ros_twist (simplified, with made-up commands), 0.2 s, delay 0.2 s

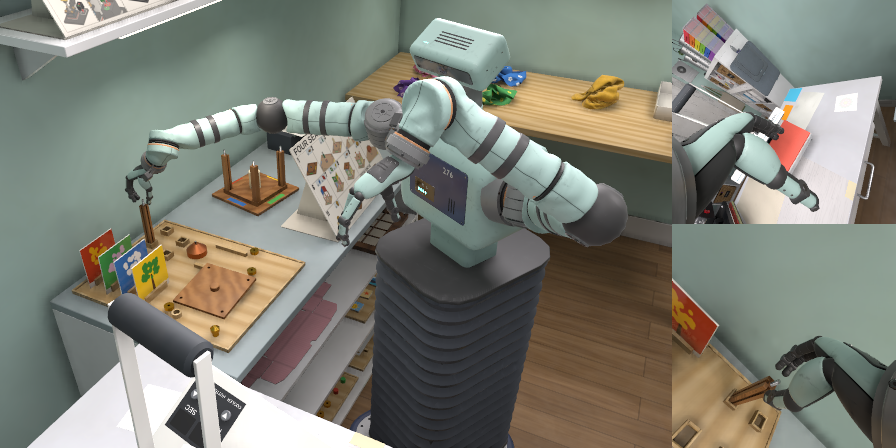R 586 -601 163, 0 0 -100, 52 -86 0, 30, tips 13 18 105, 20 61 106, 6 61 105. L 471 260 511, 0 0 -100, -100 0 0, 81, tips 13 10 103, 18 -89 104, 3 -90 105. Base. Camera 950 887 1036, -46 -69 -55, -83 55 0

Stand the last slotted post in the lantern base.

right_twist: {linear: {x: -0.004, y: 0.000, z: -0.074}, angular: {x: 0.00, y: 0.00, z: 0.00}}
right_gripper: {position: 0.030}
right_thumb: {thumb_x: 0.000, thumb_y: 0.000, thumb_z: 0.000}
right_index: {index_x: 0.000, index_y: 0.000, index_z: 0.000}
right_middle: {middle_x: 0.000, middle_y: 0.000, middle_z: 0.000}
left_twist: {linear: {x: 0.000, y: 0.000, z: 0.000}, angular: {x: 0.00, y: 0.00, z: 0.00}}
left_gripper: {position: 0.081}
left_thumb: {thumb_x: 0.000, thumb_y: 0.000, thumb_z: 0.000}
left_index: {index_x: 0.000, index_y: 0.000, index_z: 0.000}
left_middle: {middle_x: 0.000, middle_y: 0.000, middle_z: 0.000}
cmd_vel: {linear: {x: 0.000, y: 0.000}, angular: {z: 0.00}}
